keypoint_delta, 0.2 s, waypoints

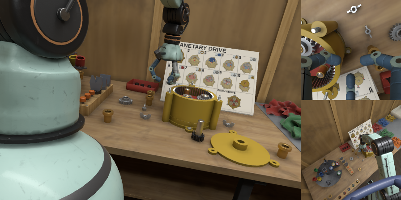R 86 216 790, 0 100 -1, -44 0 90, 39, tips 0 -28 133, 23 14 133, -24 13 132. Base. Camera 342, 4 35 94, 99 -12 0

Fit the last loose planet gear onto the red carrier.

R446521519500500497500499507t500500500i500500500m499500500 B500500500
